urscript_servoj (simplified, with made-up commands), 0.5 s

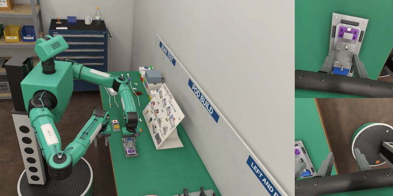R joints 79 61 -81 136 85 -93 -29, 403 -240 112, 0 0 -100, -97 -24 0, 50. L joints 79 -2 -90 74 -101 88 0, 574 -139 39, 0 0 -100, -97 -24 0, 41. Torso joints 582. Base. Camera 587 -1340 1167, 5 84 -54, 100 1 10
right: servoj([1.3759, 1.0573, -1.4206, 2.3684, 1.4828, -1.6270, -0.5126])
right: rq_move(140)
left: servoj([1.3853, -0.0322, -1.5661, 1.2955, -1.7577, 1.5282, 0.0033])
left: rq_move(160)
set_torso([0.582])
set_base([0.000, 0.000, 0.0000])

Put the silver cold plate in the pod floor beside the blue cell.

left: servoj([1.3723, -0.0324, -1.5765, 1.2905, -1.7674, 1.5140, 0.0009])
left: rq_move(176)
set_base([0.000, 0.000, -0.0004])
